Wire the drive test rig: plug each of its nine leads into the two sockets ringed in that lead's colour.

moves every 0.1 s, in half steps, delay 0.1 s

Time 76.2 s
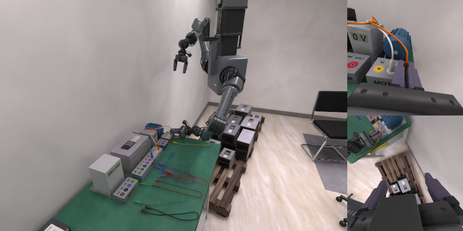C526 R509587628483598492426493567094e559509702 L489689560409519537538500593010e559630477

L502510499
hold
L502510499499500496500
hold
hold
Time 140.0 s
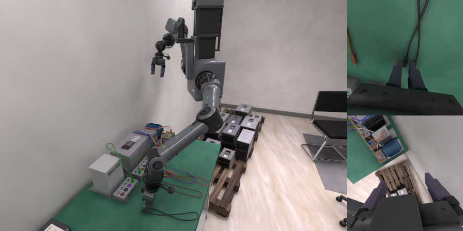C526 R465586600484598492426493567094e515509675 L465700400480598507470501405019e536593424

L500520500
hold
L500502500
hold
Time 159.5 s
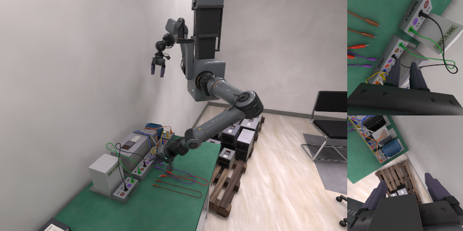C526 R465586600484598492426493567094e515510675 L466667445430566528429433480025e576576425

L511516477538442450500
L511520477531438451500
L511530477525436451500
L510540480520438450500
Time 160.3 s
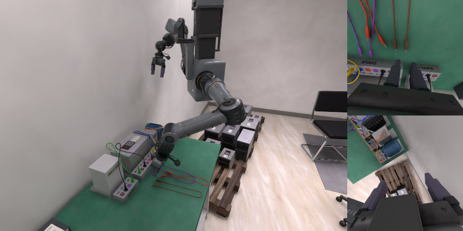C526 R465586600484598492426493567094e515509675 L470683435474596510462499407025e553584422

L501528497496496489500
hold
hold
L501500502
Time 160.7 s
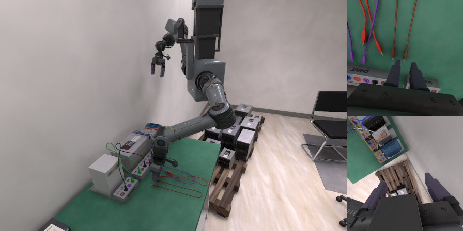C526 R465586600484598492426493567094e515510675 L471688435481598507466500406025e549586422

hold
hold
L500512500500498500500
L500526500500496500500
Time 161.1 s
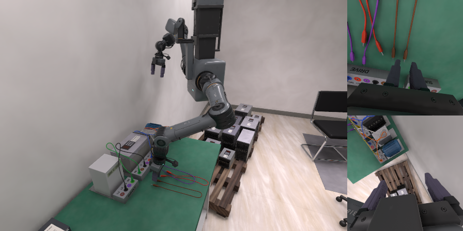C526 R465586600484598492426493567094e515510675 L470689435481598507466500406025e549587422

L501540502e485506501
L501546502501498502500
L500544500501498502500
L502540499
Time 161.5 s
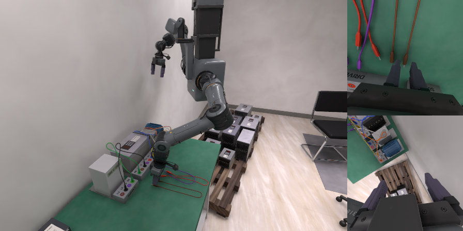C526 R465586600484598492426493567094e515509675 L471698435480598507468500405025e546589422

L500528500
L500518500
L500510500
hold
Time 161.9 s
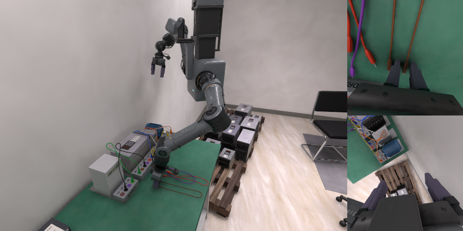C526 R465586600484598492426493567094e515509675 L471703435480598507468500405025e544591423

hold
L500500500500500500475
hold
hold
hold
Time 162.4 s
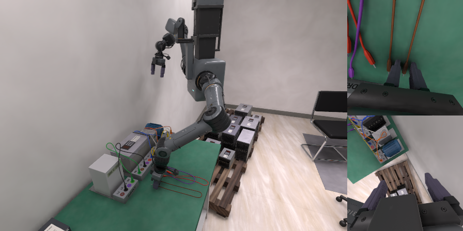C526 R465586600484598492426493567094e515509675 L471703435480598507468500405011e544591423

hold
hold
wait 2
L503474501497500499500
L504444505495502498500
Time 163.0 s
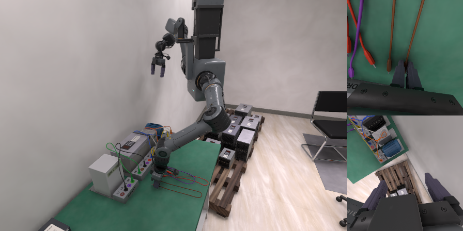C526 R465586600484598492426493567094e515509675 L471703435480598507468500405010e545590422

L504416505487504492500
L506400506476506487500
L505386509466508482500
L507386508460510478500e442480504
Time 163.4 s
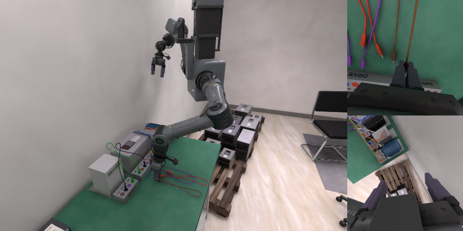C526 R465586600484598492426493567094e515509675 L472684437486599494465489407011e545585422

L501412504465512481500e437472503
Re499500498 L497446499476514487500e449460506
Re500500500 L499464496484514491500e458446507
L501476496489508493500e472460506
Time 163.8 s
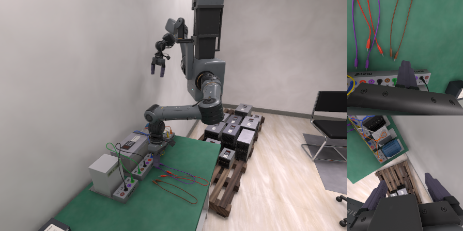C526 R465586600484598492426493567094e515509675 L473668438495597475455475414000e536580423

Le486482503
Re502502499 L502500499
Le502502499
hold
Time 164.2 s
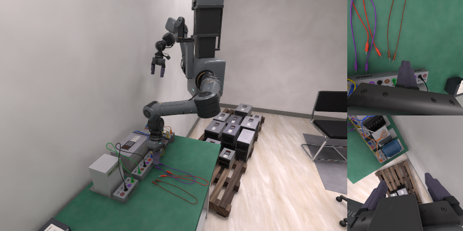C526 R465586600484598492426493567094e515509675 L472665437497595470451472417000e533575423

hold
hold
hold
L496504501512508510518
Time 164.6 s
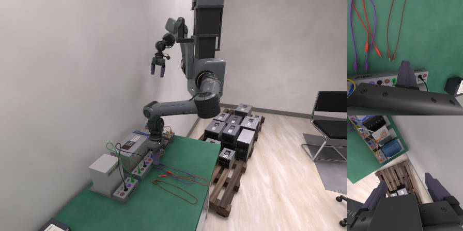C526 R465587600484598492426493567094e515509675 L473665437497595470451472417000e533575423

L491514503528516520500
L489534504542522528500
L481554507548526532500
L483572506541520519500
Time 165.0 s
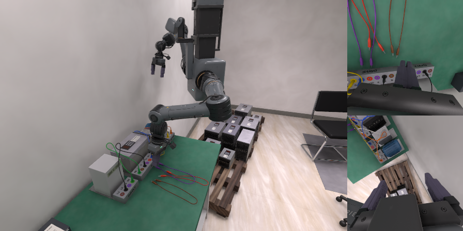C526 R465586600484598492426493567094e515509675 L470670438480598494444484419017e553580422

L487584505528510501500
L491574505513504489500
L498554505503500486500
L501528504501498491500
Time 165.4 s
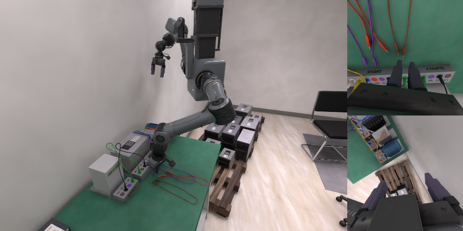C526 R464586600483598492426493567094e515509675 L468685439480597512439497421018e547581422

L502508499
hold
hold
hold
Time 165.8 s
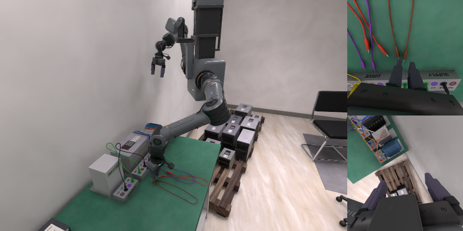C526 R465586600484598492426493567094e515509675 L468689439483598513439500420018e543582422

hold
hold
L498500501
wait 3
L512508492500500500503
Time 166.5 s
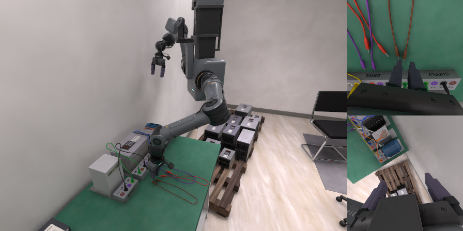C526 R465586600484598492426493567094e515509675 L468688439483598513439500420018e543582422

L526518482
L540530475500498500500
L543538472
L531546478
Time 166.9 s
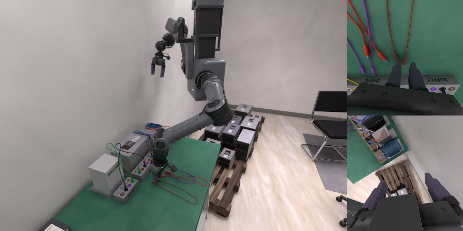C526 R465586600484598492426493567094e515509675 L474693435483598512440500420021e548583422

L516548490
L504538499
L500524500500500500513
L500512500
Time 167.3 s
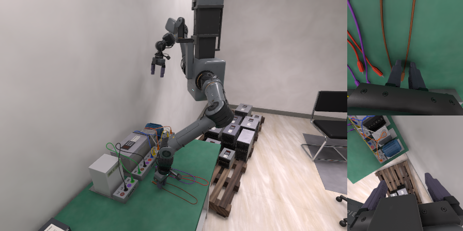C526 R465586601484598492426493567094e515509675 L477702433483598513440500420021e546585422

L503504503
L504500511
L504500518
L498500513
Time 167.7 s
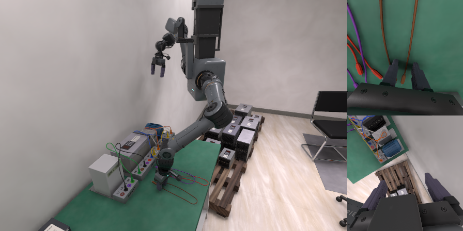C526 R465586600484598492426493567094e515509675 L478703434483598513440500420034e545585422

L489500506
L478500497
L467500497
L464498506
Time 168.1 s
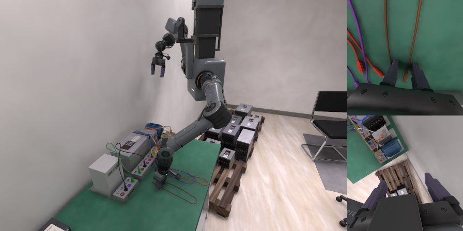C526 R465586600484598492426493567094e515509675 L476703436483598513440500420034e543586422

L467498514
L476500517
L488502513500498500466
L497502510
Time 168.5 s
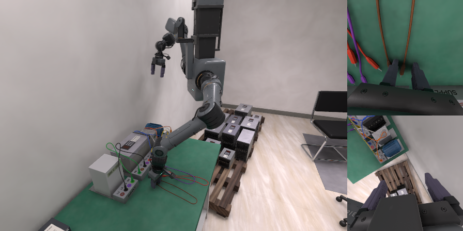C526 R465586600484598492426493567094e515509675 L469703438483598513440500420034e537587423

L501502508
L502502506
hold
hold
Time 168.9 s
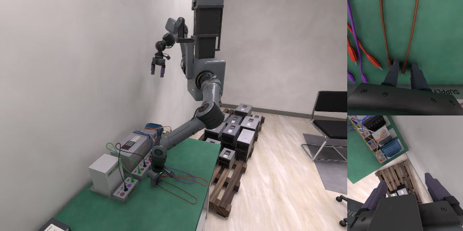C526 R465586600484598492426493567094e515509675 L468703439483598513441500420023e537587423

hold
hold
hold
L504472501497500499500
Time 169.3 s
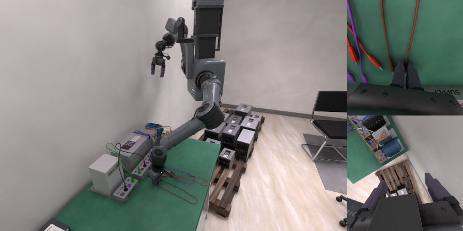C526 R465586600484598492426493567094e515509675 L469703439483598513441500420010e537587423

L508442504496500499500
L513414506490502501500
L520398510482504504500
L526386512474504505500
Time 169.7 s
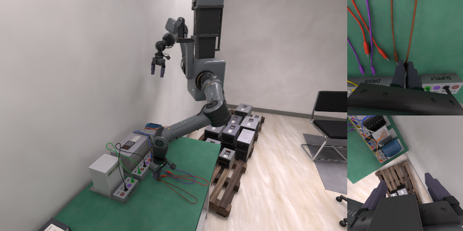C526 R465586600484598492426493567094e515509675 L471689440482598507440495420010e544583422

L527380511470506504500
L520382501462520507500
L507394485458538509500
L488430462462556507500
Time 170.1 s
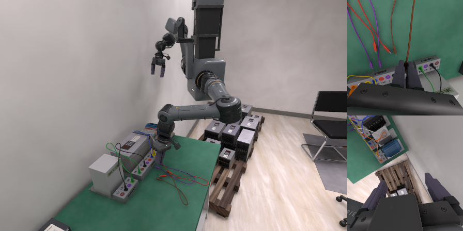C526 R465586601484598492426493567094e515509675 L476661441474595482430469436010e557579422

L468470441467570503500
L454502431472576504500
L449522429474578505500
L449532429475578507500
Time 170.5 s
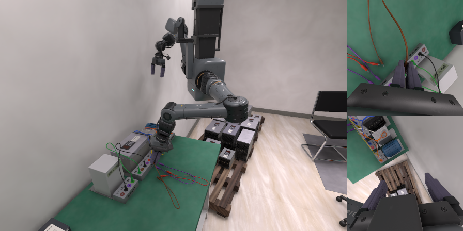C526 R465586600484598492426493567094e515509675 L467659427461590480410458490010e564580422

Re501500502 L449534435472578512500e516512503
L453534445470576517500
L458534453468572522500
L466534463463568528500
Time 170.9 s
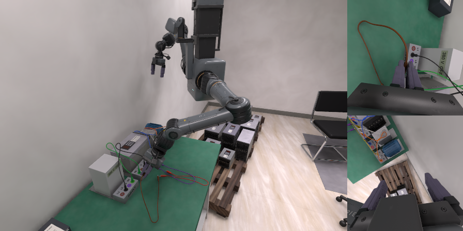C526 R465586600484598492426493567094e515509675 L457667415442581489426454549010e566581423

L470532475459564534500
L478530485457558539500
L483528493456554543500
L485528501453548547500
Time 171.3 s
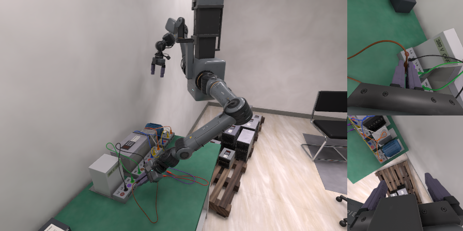C526 R465586600484598492426493567094e515509675 L451672411422563496463460584010e566582423

L485528505451542547500
L472532506449534548500
L458534509451528547500
L436528517467518533500e401588525
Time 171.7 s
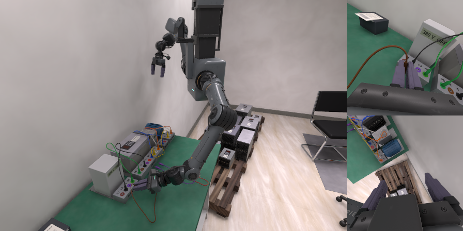C526 R465587600484598492426493567094e515509675 L446679411406533504500489599010e550589422

L417520517486508515500e441566525
L422512507e464540519
L443506501e471520513
L468502501
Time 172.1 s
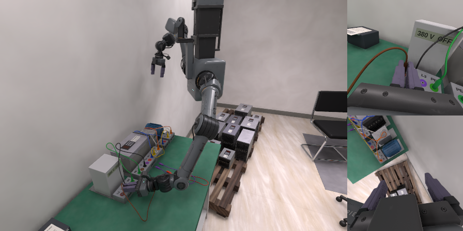C526 R465586600484598492426493567094e515509675 L429683414403522507507500600010e533605428

hold
hold
hold
L501508502
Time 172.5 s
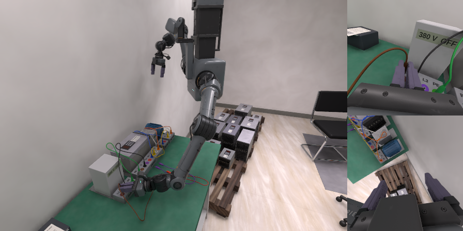C526 R465586600484598492426493567094e515509675 L428683414403522506507500600010e532605428

L503514501
L503514501
L500512500
L503514501
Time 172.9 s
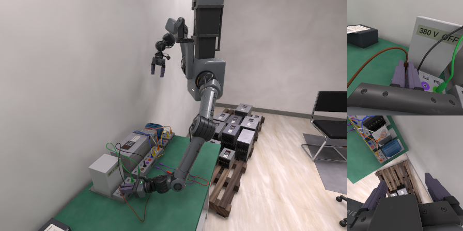C526 R465586600484598492426493567094e515509675 L428685414403522506507500600010e531607429

L506516504
L506514506
L506510504501500497500
hold
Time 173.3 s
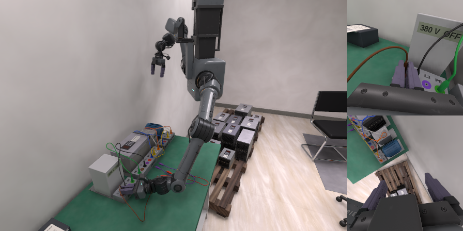C526 R464586600483598492426493567094e515509675 L428687414402521506506501600010e530609430

hold
L503516503
L503524503501500496500
L503528503500498494500
L504528505
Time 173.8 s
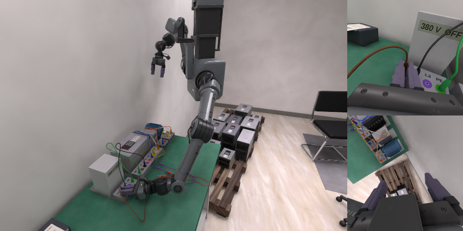C526 R465586600484598492426493567094e515509675 L428688414402521506506500600010e530611431

L506528504
L506526504500500494500
L503520503500500494500
L503512501501500496500
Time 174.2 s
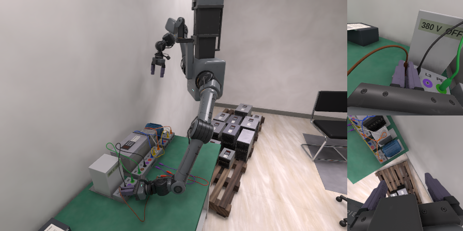C526 R464587600483598492426493567094e515509675 L428688414402520506506500600010e530612431

L503510501
hold
hold
L501506502499500498500
L500502500500500500510
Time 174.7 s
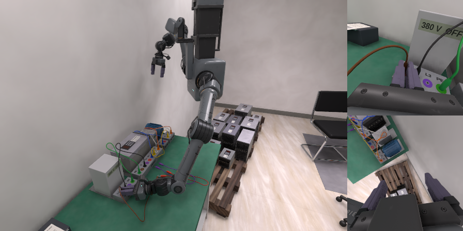C526 R465586600484598492426493567094e515509675 L428688414402521506506500600010e530612431

L500500500500500500509
hold
hold
hold
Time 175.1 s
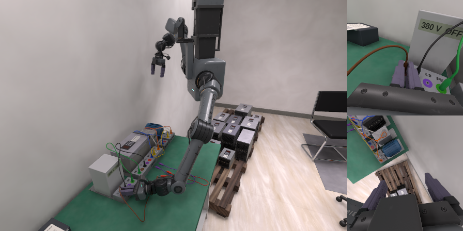C526 R465586600484598492426493567094e515509675 L428688414402520506506500600020e530612431

hold
L502496499
L515480499502500499500
L528458496503500497500
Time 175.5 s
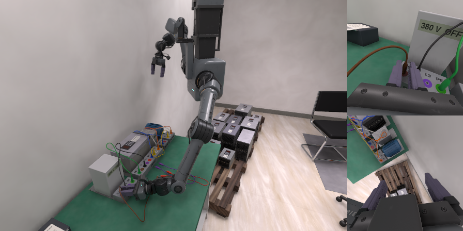C526 R465586601484598492426493567094e515509675 L429687414402521506506499600019e531609430

L542434493512498492500
L549420495522496486506
L553424505538490476500
L551436518551486465500
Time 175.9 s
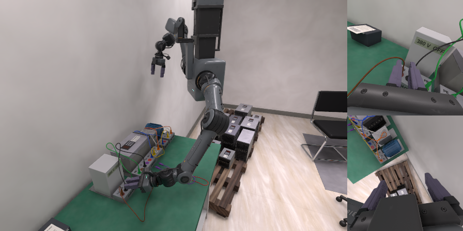C526 R465586600484598492426493567094e515509675 L439671413405531506500482598019e550590422

L549456536554482455500
L547476547555480451500
L545490554551476448500
L545498554548472445500
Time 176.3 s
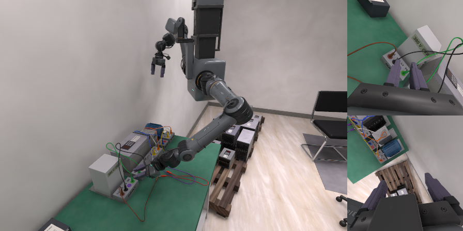C526 R465587600484598492426493567094e515509675 L449665421417555509477452585025e566582423

L545504554544468444500
L545508554541464443500
L543518555536462440500
L541526555529460439500
